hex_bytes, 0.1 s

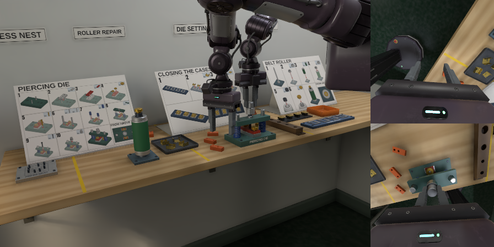R 239 253 1112, 0 100 0, 96 0 28, 24. L 102 280 890, 0 100 0, -77 0 63, 59. Base. Camera 399, -1 28 96, 100 5 0

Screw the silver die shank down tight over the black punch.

80280081F800800800FEC80080080080080080076E800800800
